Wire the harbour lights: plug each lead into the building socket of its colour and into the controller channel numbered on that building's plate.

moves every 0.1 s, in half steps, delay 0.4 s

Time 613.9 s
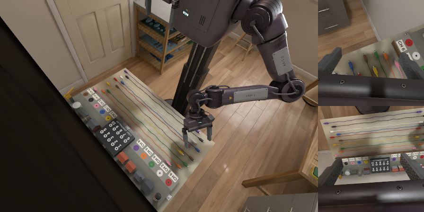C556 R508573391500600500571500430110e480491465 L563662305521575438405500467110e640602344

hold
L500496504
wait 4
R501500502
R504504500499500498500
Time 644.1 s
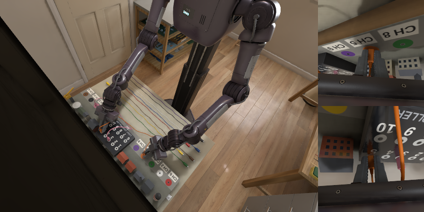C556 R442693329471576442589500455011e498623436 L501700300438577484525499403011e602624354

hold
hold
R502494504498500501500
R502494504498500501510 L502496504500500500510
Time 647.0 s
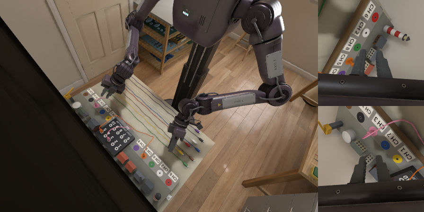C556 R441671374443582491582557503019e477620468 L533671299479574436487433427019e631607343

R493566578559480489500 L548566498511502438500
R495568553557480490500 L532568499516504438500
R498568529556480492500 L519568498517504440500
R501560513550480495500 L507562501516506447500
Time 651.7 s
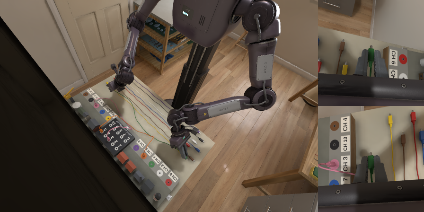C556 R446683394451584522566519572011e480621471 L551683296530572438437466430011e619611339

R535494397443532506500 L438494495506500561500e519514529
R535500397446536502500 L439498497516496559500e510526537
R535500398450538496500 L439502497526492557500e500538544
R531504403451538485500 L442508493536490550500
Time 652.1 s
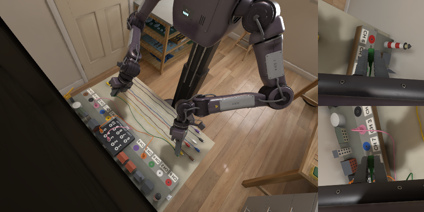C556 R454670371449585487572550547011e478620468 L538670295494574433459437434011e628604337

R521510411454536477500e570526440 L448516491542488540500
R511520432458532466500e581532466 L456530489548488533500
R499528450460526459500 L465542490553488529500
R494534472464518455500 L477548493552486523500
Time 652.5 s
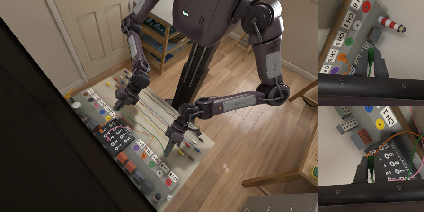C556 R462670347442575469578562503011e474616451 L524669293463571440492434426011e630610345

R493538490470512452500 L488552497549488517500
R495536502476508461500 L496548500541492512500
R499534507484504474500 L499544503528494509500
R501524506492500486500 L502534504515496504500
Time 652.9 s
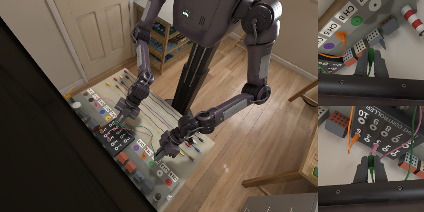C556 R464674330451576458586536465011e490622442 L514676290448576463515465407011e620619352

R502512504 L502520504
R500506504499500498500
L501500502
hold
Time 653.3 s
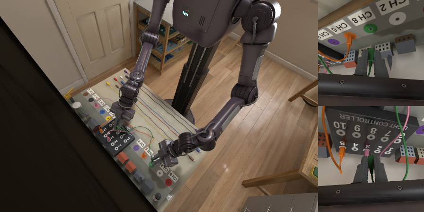C556 R463682328470579446589503455011e502627445 L512687289441579483524498403011e609622352

hold
R499500503 L501500502500500500500
R499504503 L501504502
R502512504498500501500 L499512503
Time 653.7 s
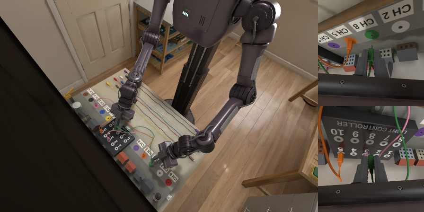C556 R464684328473579445589500455011e503627445 L512690289441579484525500403011e608622351

R502518504 L499518503
R500522504 L500520504
R499520503 L502520504
R501514502 L502516504
R502508504 L502510504
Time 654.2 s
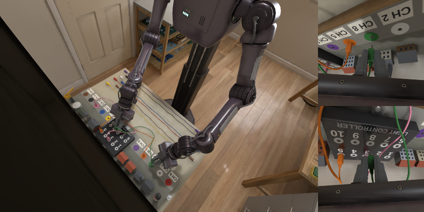C556 R464686328472579445589500455011e503627445 L512692289441579485525500403011e608622351

R502508504 L502506504
R502512505502500499500 L503512503501500497500
R503520507505500498500 L506522504502500495500
R505532511507500497500 L511532504501500493500
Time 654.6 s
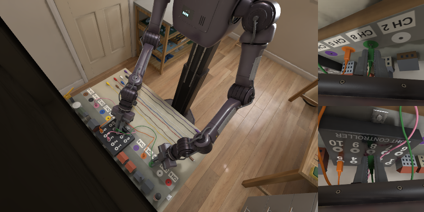C556 R464690328472579445589500455011e503627444 L512697289441579485525500403011e606622351

R507538516508500494500 L515538504502500490500
R509542520510500493500 L518542505503500488500
R510544522513500494500 L520546506
R510550522 L520550506504498485500
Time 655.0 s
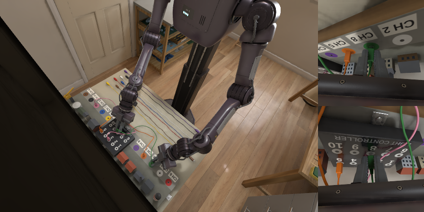C556 R464691328472578445589500455011e503626443 L512698289441579485525500403011e605622351

R510550522515498493500 L523552507
hold
hold
R509544520515500493500 L520546506505498487500
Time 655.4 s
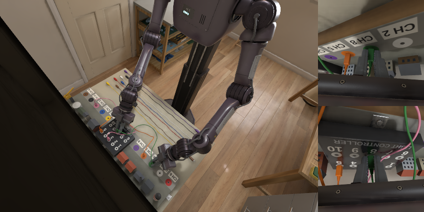C556 R464693328472578444589500455011e503626442 L512699289440579485524499403011e604622350

R508536518513500494500 L516538506504498489500
R506522513509500496500 L511524504503498492500
R503510507505500498500 L506510504502500495500
R502502505502500499500 L503502503501500497500
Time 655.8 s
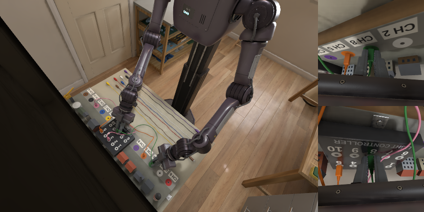C556 R464693328472578444589500455011e503626442 L512699289441579484524499403011e603622350

R502496504 L503496501500498500500
R502494504500500500500
hold
hold
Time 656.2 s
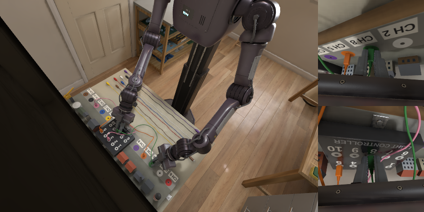C556 R464693328472579445589500455011e503627443 L512699289441579485525500403011e605622351

R502494504500500500510 L501496502500500500510
R502494504500500500508 L501496502500500500508
hold
hold
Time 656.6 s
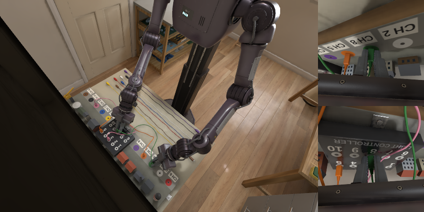C556 R464693328472579445589500455011e503627444 L512699289441579485525500403011e606622351

hold
hold
R499500503 L502498504
R501496506 L504494505
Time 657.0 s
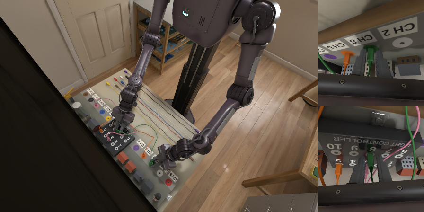C556 R464692328472579445589500455021e503627443 L512699289441579485525500403019e605622351

R505486511 L511484504
R508474518 L517472508
R509462525501500502500 L520458511497500499500
R508452527502500504500 L522442510495502498500
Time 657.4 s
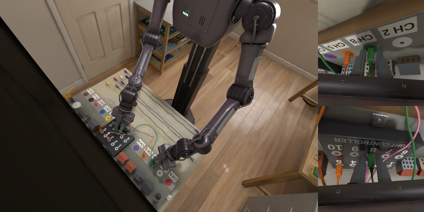C556 R464692328472579445589500455019e503627443 L512699289441579485525500403019e605622351

R503448531507498510500 L522434510487502495500
R493454543516496521500 L521436512476504491500
R480458562525494531500 L524440515463508486500
R469462586534492535500 L530444522453510479500
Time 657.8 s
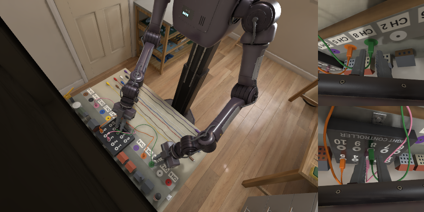C556 R465685332472579446589501455019e504628448 L516691290441579484525499403019e611622352

R464470606541488537500 L533454529451512474500
R458478616545484532500 L536464532453512469500
R453488620549482526500 L540478530457512462500
R455494619553480520500 L540490530461512456500
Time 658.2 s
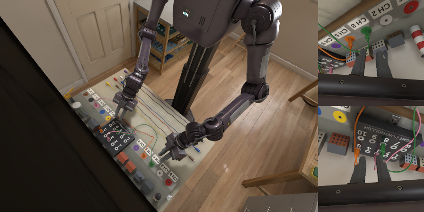C556 R463675343459580456589523460019e497628456 L521678292447579469519475405019e622620355

R455498619554478513500 L539496528470512452500
R456500621555478506500 L542500529478510446500
R456508621555478499500 L542508529485508443500
R458522620555478495500 L542520529493506442500
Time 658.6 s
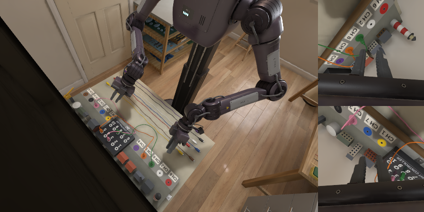C556 R454671369445581478584553485019e478620468 L530671299464576446499442419019e635612353

R459538617556478492500 L540536530500504441500
R459552613556480492500 L538552531504502441500
R466562599556482492500 L532564527506502440500
R474566578556482492500 L525568522509502441500
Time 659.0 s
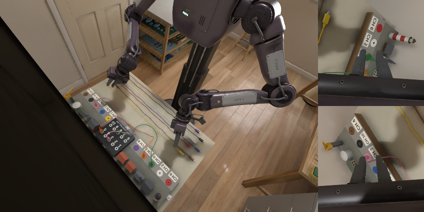C556 R444672395444583502581554523019e474616482 L539672305491577437467438429019e631604340

R483568549554484493500 L517568514511502442500
R490566526553484496500 L510568508512502444500
R498558510545486497500 L504560505512502453500
R501546502535488500500 L502550504510502465500
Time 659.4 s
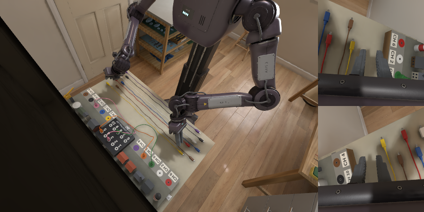C556 R436685418447580529578531554019e477616488 L547684311525575439441461429019e619610339

R504530500522492501500 L503534503505502478500
R503514501509496500500 L503516501502500490500
R503506501 L503504501
R503502501500500500500 L503500501500500500500
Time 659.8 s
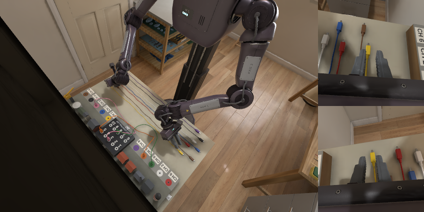C556 R434699423445566551571505570019e475618475 L548699312552565444431494428019e601619345

hold
R502498499
hold
hold
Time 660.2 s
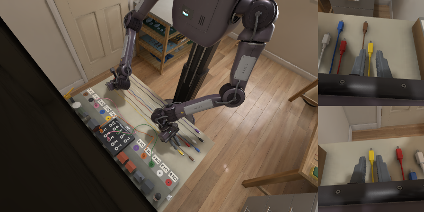C556 R434703423443562554569500573019e475618468 L548702313557561445431500428019e594621348

hold
R503498501
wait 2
R501500502 L504502498
R496504506 L506504495
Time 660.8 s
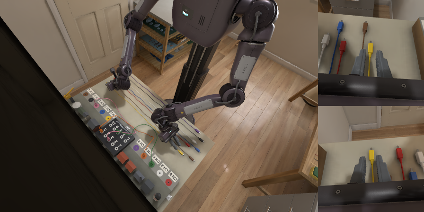C556 R434702423443562554569500572019e475618468 L548702313557561445431500428019e594621348

R491510513 L512510488
R484516518 L519516483
R482520519 L520520482
R484522518 L520522482
R491522513 L514520487
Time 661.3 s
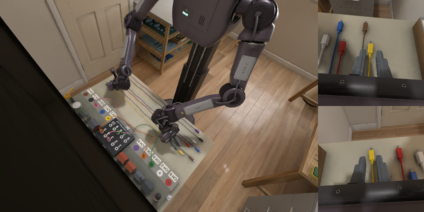C556 R433703423443562554569500572019e475618468 L549703312557561445431500428019e594621348

R495518509 L508518494
R497510503 L505512498
R501504502 L503506501
hold
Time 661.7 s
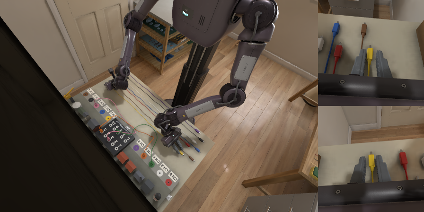C556 R430708427443562554569500572019e475618468 L553708308557561445431500428019e594621348

hold
hold
R501504502500500500481 L501502502501500502481
hold
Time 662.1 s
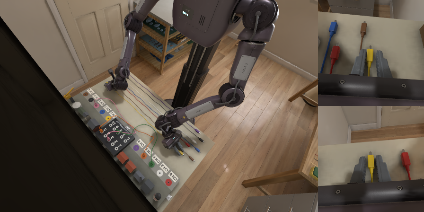C556 R429710428443562554569500572019e475619466 L554710307557561445431500428019e593621348

hold
hold
hold
R500504500
hold
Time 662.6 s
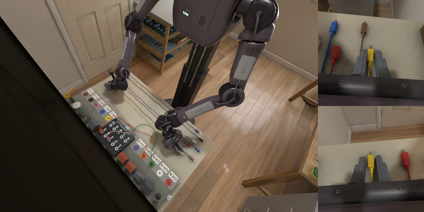C556 R429710428443561555569500572013e475619466 L554710307557561445431500428011e593621348

hold
R502498499 L498498501
R504490498497500499500 L497488503
R511466491492500497500 L490466511504500505500
R525442482487498495500 L481442522508500512500
R536420468473498493500 L467422535514498527500
R543406454457500493500 L450408540516496541500
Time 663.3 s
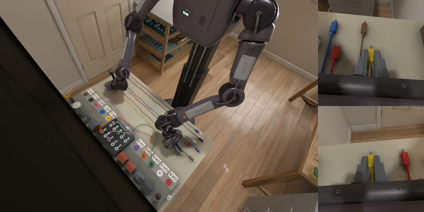C556 R429710428443561555569500572011e476619466 L554710307557561445431500428011e593621348

R540400438448502497500 L431400531512492552500
R535402423442504502500 L412402520507490558500
R525412410439506506500 L394412508497486561500
R519426401439510506500 L384424500490480561500
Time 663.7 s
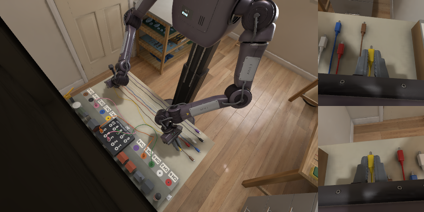C556 R433699423445570546569506573011e475617477 L548699311550571450431497428011e603621348

R517448398440514507500 L379446493487476559500
R517468398440516507500 L379470493486472557500
R516486400440520503500 L381488494485470555500
R519496401442522498500 L382496496487468554500
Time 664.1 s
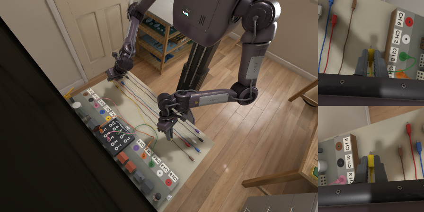C556 R441677407445583513570536562011e477616488 L530677316518588456443473422011e609622352

R519502401443522491500e518526452 L381500494494464555500e417498505
R516506405447522480500e551544457 L384504491501464555500
R509516413453520469500e580556464 L395512486510466552500
R499530426458516460500 L411520477523470551500
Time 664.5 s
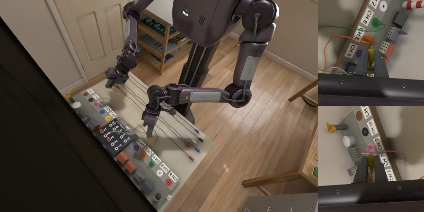C556 R444670384442579483574561529011e471613483 L503670314491585447478447418011e598620347

R492546449463510453500 L435530477535478548500
R489554472470506448500 L458536480539484544500
R495558489476502452500 L481540487541490537500
R502556499481498458500 L496540495537496529500
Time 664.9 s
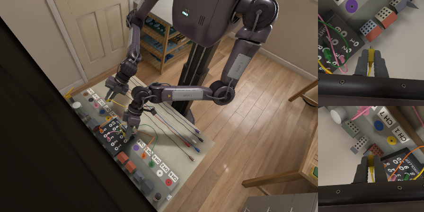C556 R447671362448576461584553492011e480621473 L477671312473577443523448418011e581621352

R503544503489498470500 L503536501526498519500
R503532503495498485500 L503524503514500511500
R503520503498498495500 L503514503
R503508501
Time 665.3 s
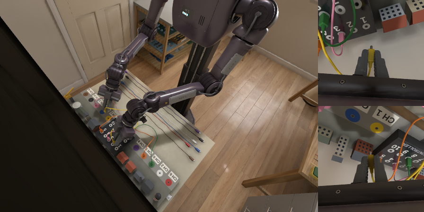C556 R445682353474579445596516478011e498629464 L465677306454579460547483413011e573624365

L503500501
hold
hold
hold
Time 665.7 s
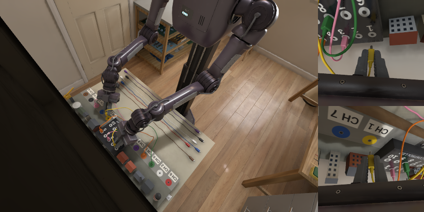C556 R445690354487579440598500479011e500629460 L465684306446579470548500412011e572625368

hold
hold
L505498502
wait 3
R501502502 L502502499
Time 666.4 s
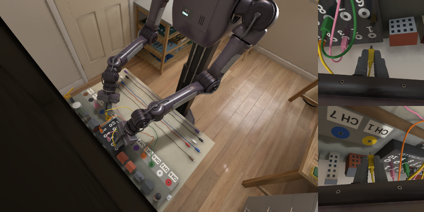C556 R445690353487579440598500479011e499629460 L465684306446579470548500412011e572625368

R501506502 L503504501
R501512502 L501510502
R501518502 L502518504
R503522501 L503522503
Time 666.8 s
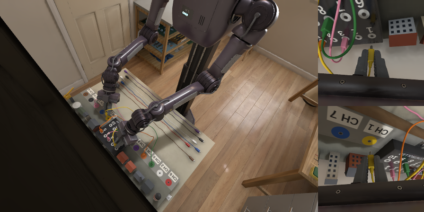C556 R445691353487579440598500479011e499629460 L466684306446579470548500412011e573625368

R503520501500502500500 L503520501
R503514501 L503514501
R503508501 L503510501
R503508503 L503508503
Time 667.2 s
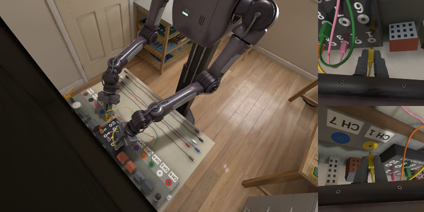C556 R445694354487579440598500479011e499629459 L466687307446579470548500412011e572625368

R504512505503500501500 L505512502501500497500
R503522507504500500500 L509522505503500497500
R502530510507500497500 L511534506504500494500
R504538514509500496500 L517542508507500490500
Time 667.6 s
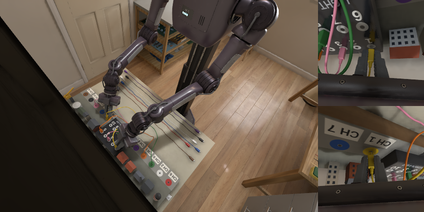C556 R445697354487579440598500478011e499629459 L466690306446579470548500412011e571624368

R506542517512500497500 L520548511508500488500
R506546519 L520548511507500486500
R505550522514500496500 L523550512
L523552512
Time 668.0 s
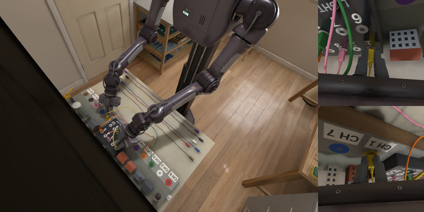C556 R445699354487579440598500478011e498628458 L465692306445578470548500412011e570624367

R505552522 L523552512509500485500
hold
hold
R506546519 L520546511507500486500
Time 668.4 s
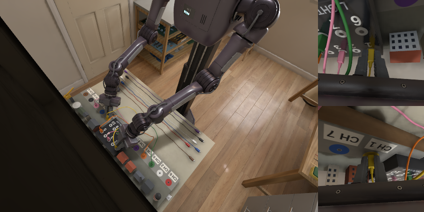C556 R445699354487579440598500479011e497628457 L465692306445578470548500412011e569623366

R506538517512502497500 L518538510506500489500
R505524511507502497500 L514524507505500491500
R503510507504500498500 L509510505504500494500
R502502504502500499500 L505502502501500497500
R503496501 L503498503
R503496501500500500500 L503496503500498500500
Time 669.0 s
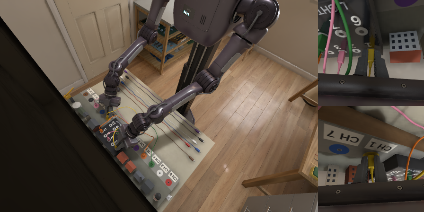C556 R445699354486579440598501479011e498628457 L465692306445578470548500412011e569623367

hold
hold
hold
hold
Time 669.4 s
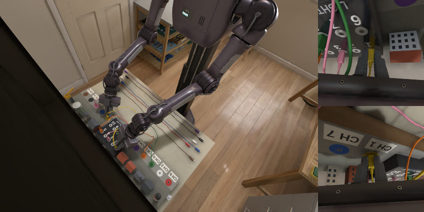C556 R445699354487579440598500479011e498629458 L465692306446579470548500412011e571624367

R503496501500500500510 L503496503500500500510
R503496501500500500508 L503496503500500500508
hold
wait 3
R502498504 L502498499
